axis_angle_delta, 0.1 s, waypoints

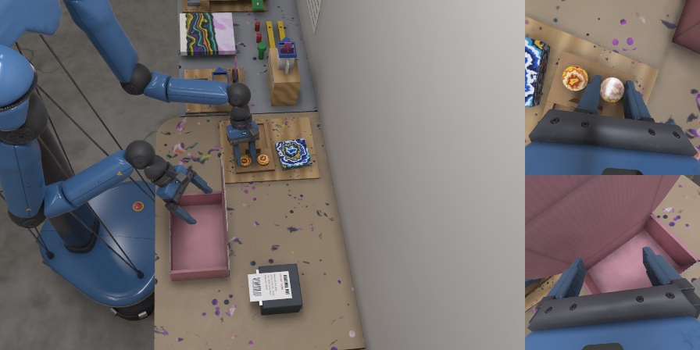R 418 -175 158, 66 -22 -72, -31 -95 0, 94. L 536 61 39, 17 -47 -87, -94 -34 0, 38. Base. Camera 547 -780 1372, 3 51 -86, 100 6 7

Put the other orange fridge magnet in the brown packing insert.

right position: 0.0 0.0 0.1
left position: 0.0 0.0 -0.2; rotation: -0.16 0.12 0.98 0.4; gripper: 4.8
base: 0.0 0.0 0.0
